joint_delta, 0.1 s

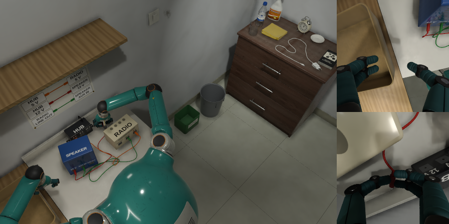R joints 103 74 -87 101 80 -64 -1, 580 -268 62, 27 0 -96, 55 82 15, 4, tips 0 -12 128, 12 10 130, -12 9 130. L joints 125 87 -88 126 -83 78 -56, 455 233 202, 21 -1 -98, -52 -85 -11, 60, tips 0 39 137, 12 -38 139, -12 -38 138. Torso joints 402. Base. Camera -362 333 1553, 35 -49 -80, -81 -58 0

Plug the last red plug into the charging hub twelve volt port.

R498453510468542499341496t500513492i500490494m500487493 L500500500500500500500501t500500500i500500500m500500500 B500500500
